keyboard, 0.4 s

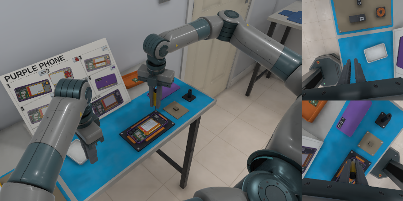R 20 619 688, 0 100 1, 93 0 -37, 14. L -185 606 422, 0 100 0, -69 0 73, 13. Base. Camera 1545, 0 66 75, 100 0 0

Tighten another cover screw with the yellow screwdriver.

R> d1 r4 q2 x14
